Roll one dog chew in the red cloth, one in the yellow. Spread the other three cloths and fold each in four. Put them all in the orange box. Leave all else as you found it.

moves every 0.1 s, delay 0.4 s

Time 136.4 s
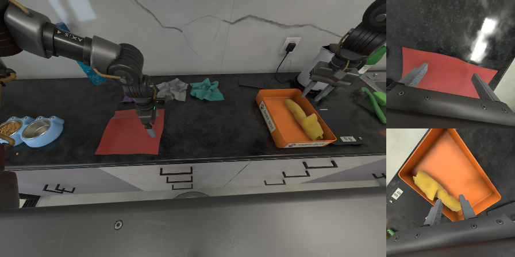C556 R624592353500600500411500545040e640514295 L461622338501600500504500400106e413517321 E497556

L500505500
L500502500
hold
hold
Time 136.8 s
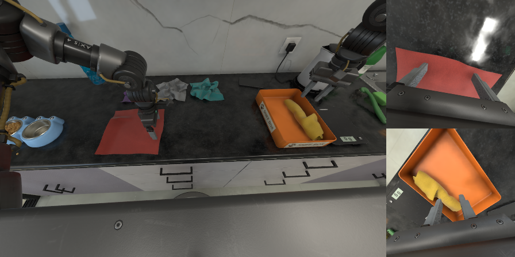C556 R624592353500600500411501545040e640514295 L461627338500600500505500400106e414521323 E497556

hold
hold
L499502500
hold
L500503500
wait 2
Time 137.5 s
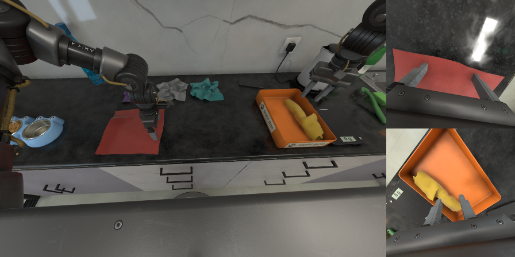C556 R624592353500600500411501545040e640514295 L461628338500600500505500400106e414522323 E497556

L501503500
L504503500
L509502500
L513502501
L517502501
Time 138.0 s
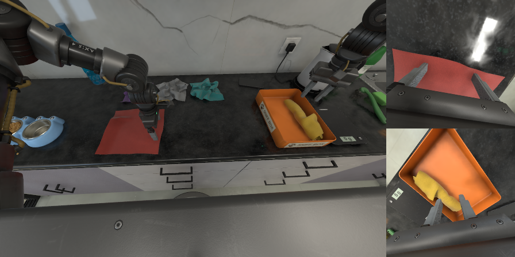C556 R624592353500600500411500545040e640514295 L461628338500600500505500400106e414522323 E497556

L520502502
L523502502
L525502502500500500500
L526502502
